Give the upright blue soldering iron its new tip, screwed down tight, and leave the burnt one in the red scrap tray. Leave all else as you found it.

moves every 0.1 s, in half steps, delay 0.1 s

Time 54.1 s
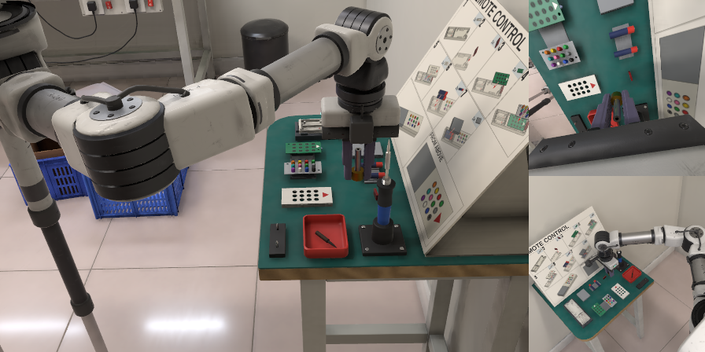C535 R525632427500600500600500493019e457576367

hold
hold
R500472500500476500500
R500440500500448500500
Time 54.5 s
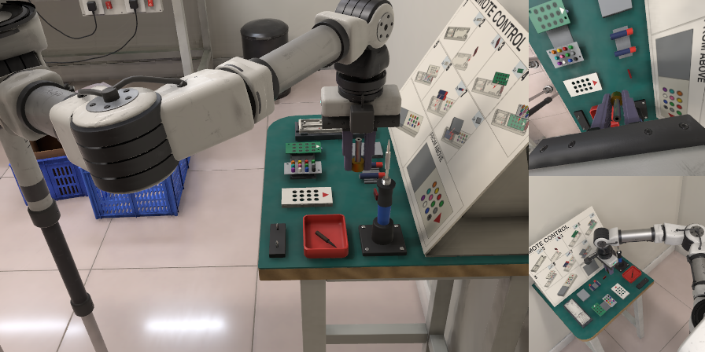C535 R525629427500600500600500493019e457575368

R500408500500424498500
R500396498500410500500
R504398487500402500500e496452511
R507410472500398500500e491450508
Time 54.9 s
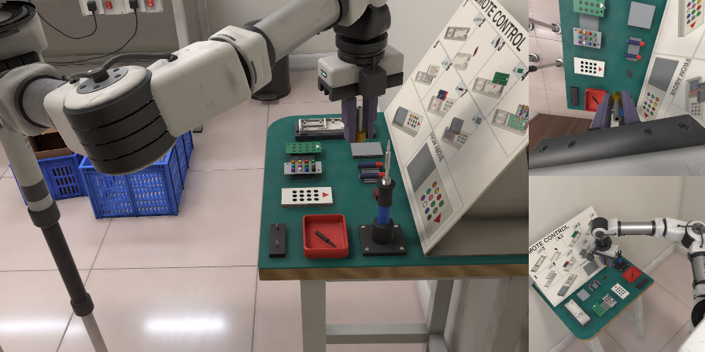C535 R525612426500600500591500541019e457568369

R513428451500394500500e488468500
R519448431498394500500e485480495
R524474414498398500500e482486489
R525496409500408500500e483500485
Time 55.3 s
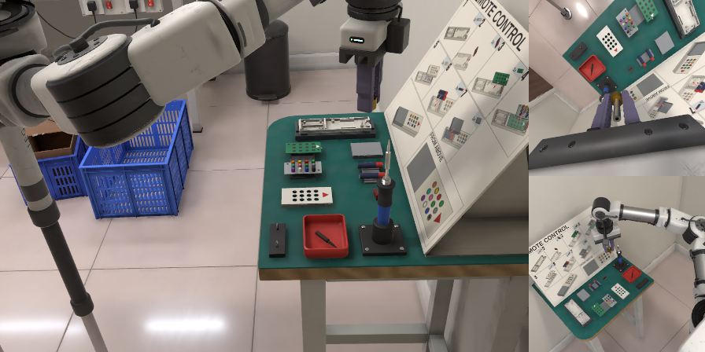C535 R527597417500600500539500592019e454561369

R517526433500436500500
R511546463500468498500
R504550487498488498500
R502542498
